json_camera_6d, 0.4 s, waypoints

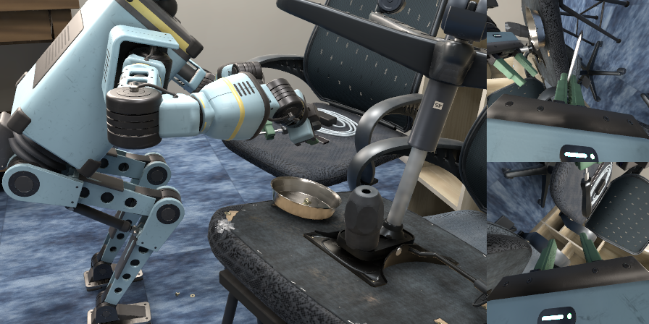R 159 -75 1288, 40 23 89, -20 -92 33, 46. L 68 -73 1396, 28 81 -51, -16 57 81, 4. Camera 1227, 1 -90 -44
{"right": {"position": [0.159, -0.075, 1.288], "rotation": [-0.894, 0.312, 0.320, -0.202, -0.921, 0.333], "gripper": 0.046}, "left": {"position": [0.068, -0.073, 1.396], "rotation": [-0.946, 0.142, -0.292, -0.165, 0.565, 0.808], "gripper": 0.004}}

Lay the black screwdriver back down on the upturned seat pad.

{"right": {"position": [0.146, -0.091, 1.373], "rotation": [-0.900, 0.161, 0.406, -0.167, -0.986, 0.020], "gripper": 0.046}, "left": {"position": [0.068, -0.073, 1.396], "rotation": [-0.943, 0.139, -0.303, -0.174, 0.570, 0.803], "gripper": 0.000}}
